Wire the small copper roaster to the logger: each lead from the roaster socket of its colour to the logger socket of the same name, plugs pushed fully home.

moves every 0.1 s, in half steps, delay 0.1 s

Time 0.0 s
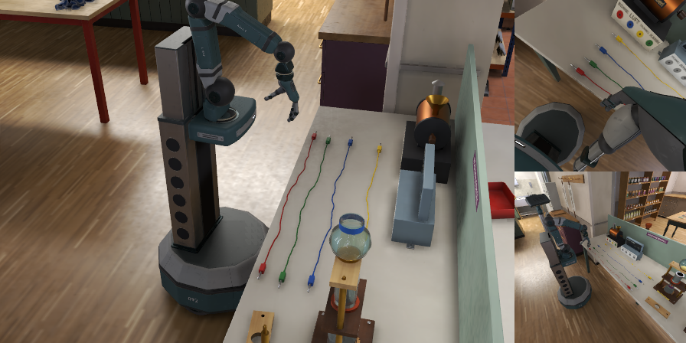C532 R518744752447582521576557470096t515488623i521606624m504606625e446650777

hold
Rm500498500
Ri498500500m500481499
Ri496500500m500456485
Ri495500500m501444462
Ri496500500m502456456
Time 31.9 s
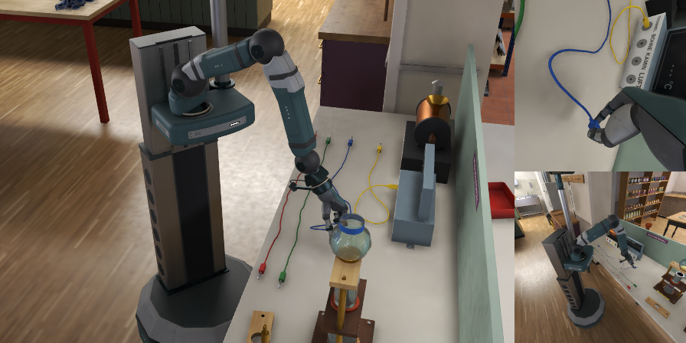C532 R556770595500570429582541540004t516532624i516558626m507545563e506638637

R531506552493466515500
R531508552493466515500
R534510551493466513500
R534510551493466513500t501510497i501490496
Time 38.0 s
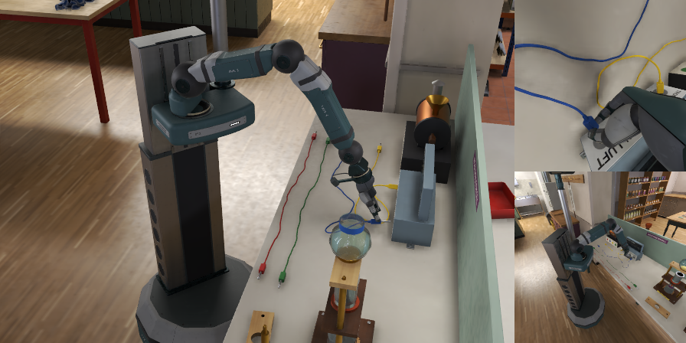C532 R592776620535561429527566570004t515532624i516559626m507545563e521651653

R456468496506518493500
R460480487508524492500
R467492482510528492500
R474498480510528490500t501510497
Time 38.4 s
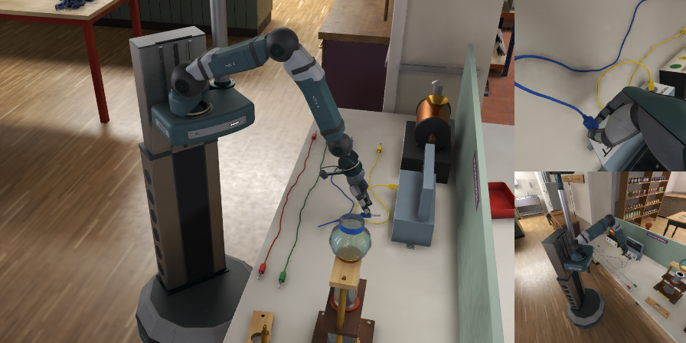C532 R583770620529562428538562569004t515532624i516559626m507545563e517643653

R474500480510528490500
R474500480510528490500
R474500480510528490500
R474500478511530488500
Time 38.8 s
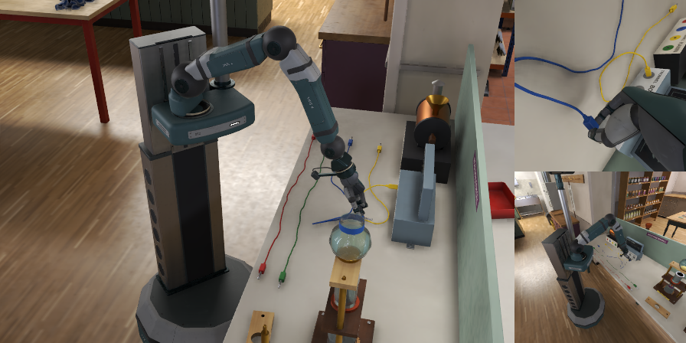C532 R577770616519566428555554564004t515533624i516559626m507545563e515641650

R474502480511528488500
R474502480510528490500
R474502480510528490500
R476504478511528488500
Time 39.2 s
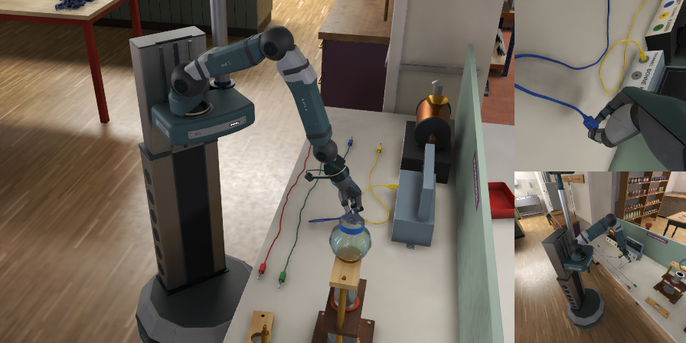C532 R571771612510571430572544554004t515533624i516559626m507545563e513640647

R474506480511528488500
R474506480511528488500
R474504480511528488500
R474506478509528488500
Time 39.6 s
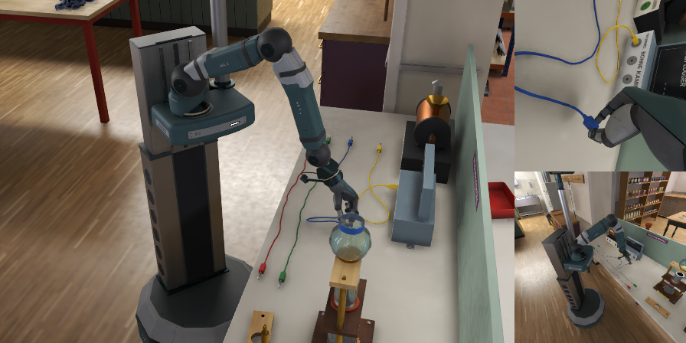C532 R566772608502576435585533541004t515533624i516559626m507545563e511640644

R474508478509526488500
R472510479509528488500t502509497i501491497
R474508480511528486500
R474508480511528486500
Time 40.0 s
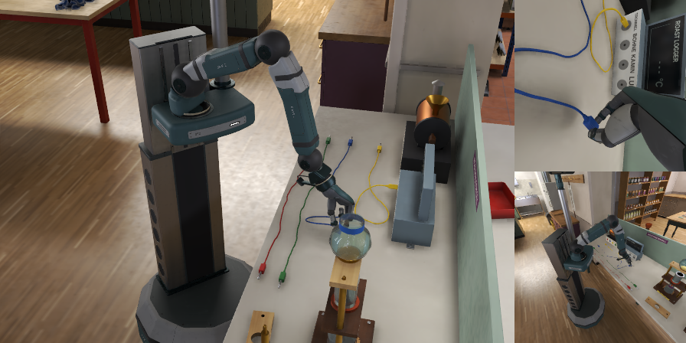C532 R560774604497580441594522526004t515533624i516559626m507545563e509640640

R472510479511526488500
R472512477509526488500
R473512476509526486500
R473512474509528486500
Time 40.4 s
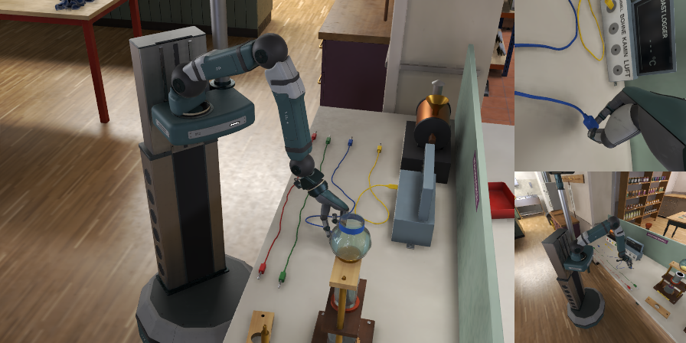C532 R555776600494585448599512508004t516532624i516559626m507545563e508642636

R471514465509528486500
R470518452509528488500
R472524441506526491500
R476526431503520497500
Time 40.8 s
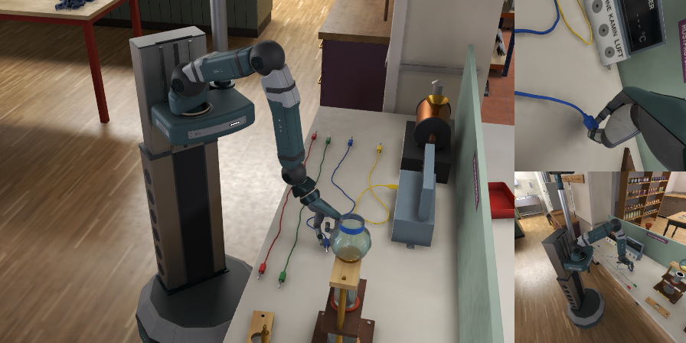C532 R549779593493589456599502488004t516532624i516559626m507545563e506645631

R480524434500514500500
R487518448498510500500t501511497i501490497
R491510467498506500500t501510497i501491497
R495504485
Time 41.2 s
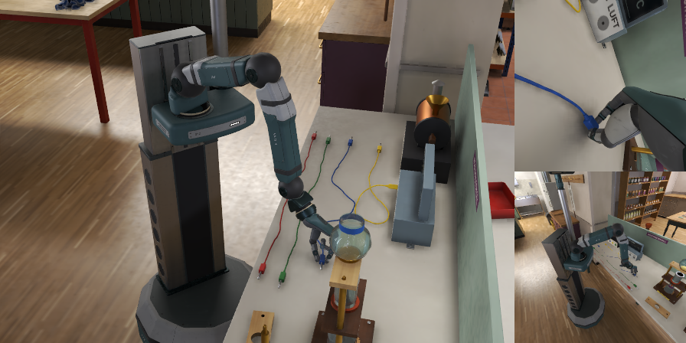C532 R545784581490590458597500477004t516532624i516559626m507545563e503651624

Rt502512497i502489497
Rt501514496i502487496
Rt501516495i502485495
Rt501509497i501492497
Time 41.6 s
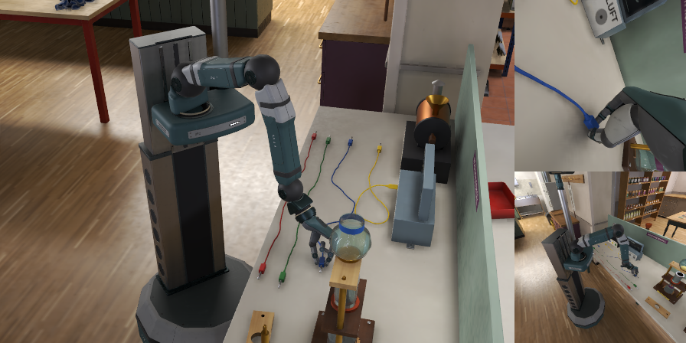C532 R545784579490590458597500476004t516533624i516558626m507545563e502651623

Rt500501500i500499500
Rt500498500i500502500
Rt500496500i499504500
Rt500492500i500510499m500500502
Rt500492500i500510499m500498504
Rt500496500i500506500m500499507
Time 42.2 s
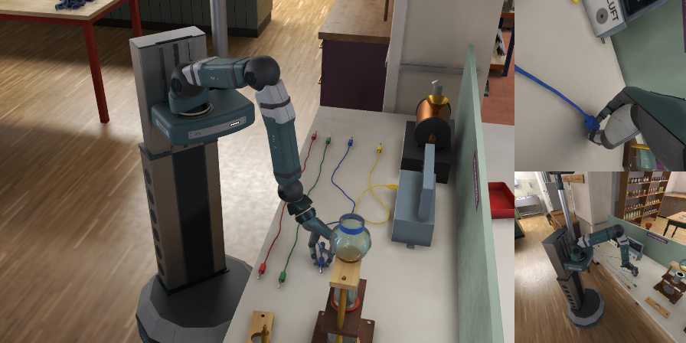C532 R544785579489590458597500476010t516529624i515563626m507545563e502652623

hold
Rm499500506
Ri500499500m499500502
R500496502m500500502
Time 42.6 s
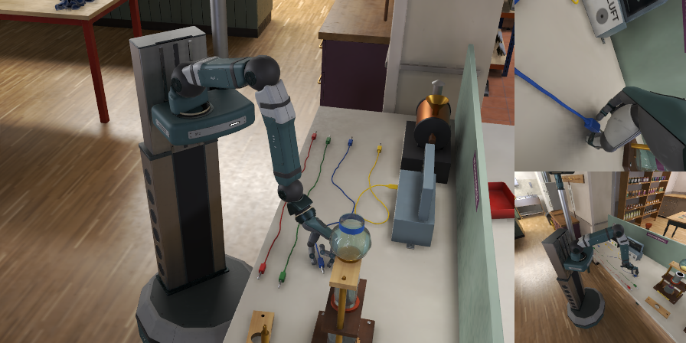C532 R544785579489590458597500476017t516524624i515569626m507544570e502652623

R501488506500500500500m500500502
R503474513500498500500
R504460519500496500500m500500502
R506456520
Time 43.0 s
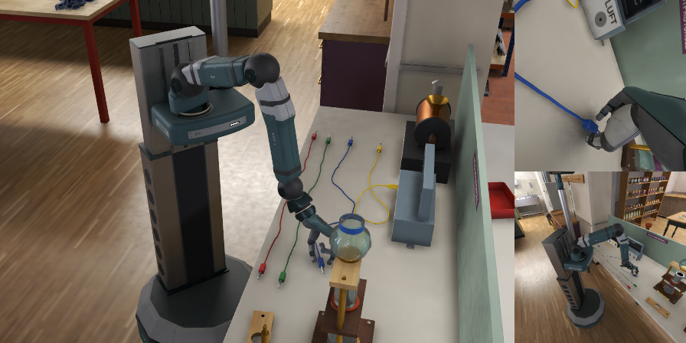C532 R545782580490590458597500476016t516525624i515569626m506543573e502649624

R504464517500498500500
R503476513500498500500
hold
hold
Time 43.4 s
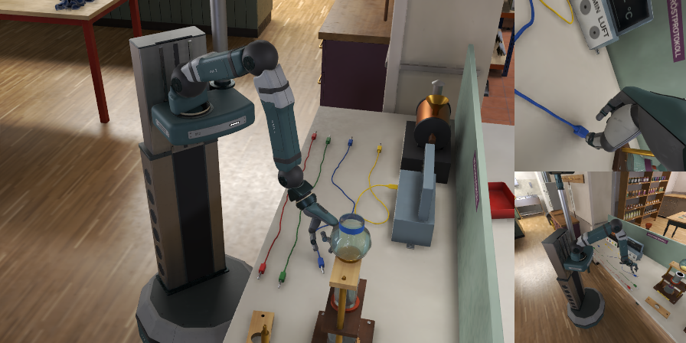C532 R546775584491590457598500479016t516525624i515569626m506543574e501642627

hold
R498504500498496502500t500496500i500504500
R498510502493492503500
R495518503487490501500i500504500
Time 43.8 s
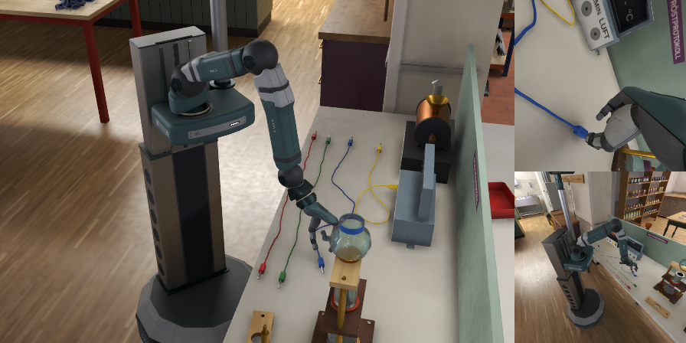C532 R545775584491589456598500480019t516523624i515570626m506543574e501642627

R495524505484488500500
R493530503483486502500t500499500
R495534497483486502500t500501500i500499500
R496534491487492501500t500505499i500494499m500500499
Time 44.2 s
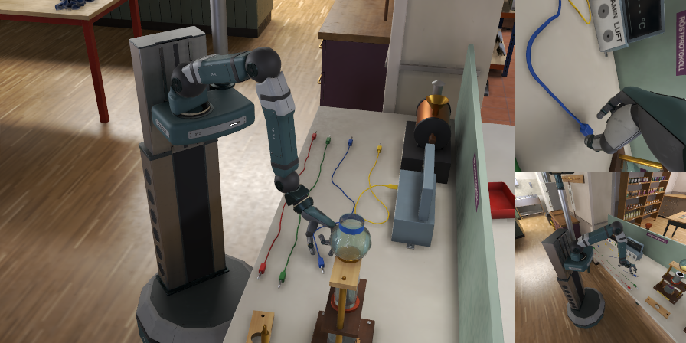C532 R545780584494584446599500490023t515521624i515573626m506543574e503647626

R497530487492496500500t500505500i500495500m500500501
R498518489i500495500
R499508496i500496500m500500501
Rt500503500i500495500
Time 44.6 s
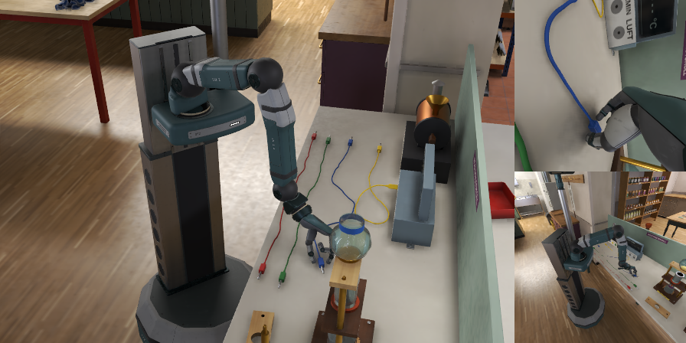C532 R544785582496581441600500492015t516525624i515568625m507543574e504654624

Rt500503500i500495500
Rt500504500i500495500
Rt500504500i500495500
Rt500504500i500494500
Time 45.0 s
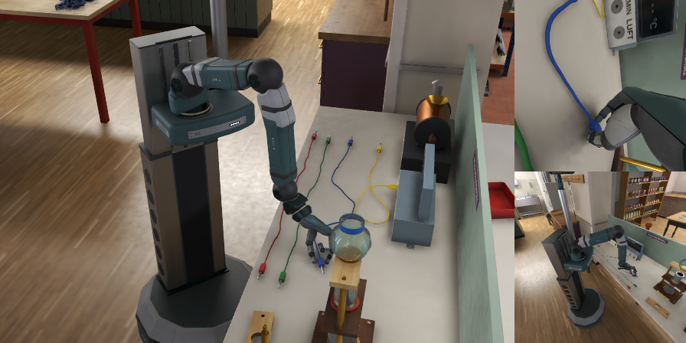C532 R544785582496581441600500492010t515528624i515563626m507543574e504654624

Rt500504500i501494500
Rt500504500i501494500
Rt500501500i501496499
Rt500505498i501492497m500500498
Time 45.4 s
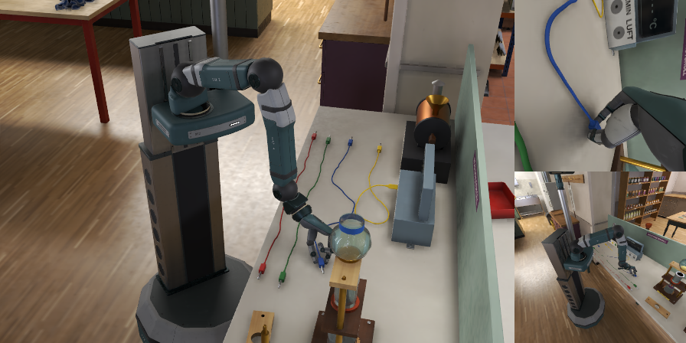C532 R544785582496581441600500492005t515531625i516560627m507543574e504654624

Rt501509497i502489496m500500497
Rt501511497i502488496m500500497
Rt501510498i502490497m500500497
Rt501510497i502489496m500500497
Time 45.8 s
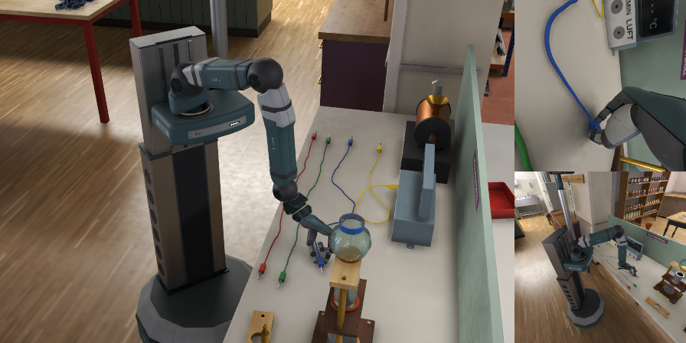C532 R544785582496581441600500492004t515532624i516558626m507543572e504654624

Rm500500497
R500500500t501512496i502487495m500500497
R499486504499496504500t502517494i503482493m500500497
R500472510497492505500t502515495i503484494m500500497
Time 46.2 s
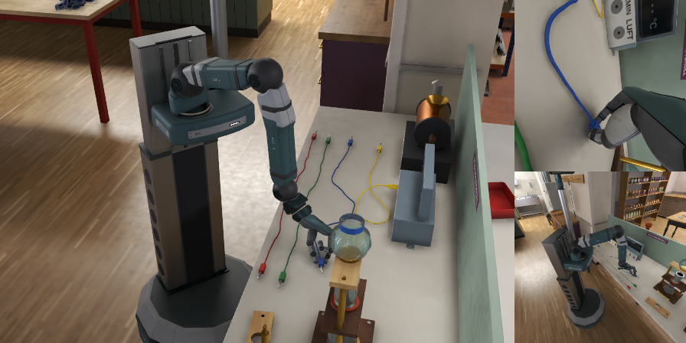C532 R544785582495581441600500492004t515532624i516558625m507544568e504654624

R506458520496486509500t501509498i502490497m500500497
R512452529493480513500t501507498i501492497m500500497
R520458537490474516500
R525472543490470518500m500501498
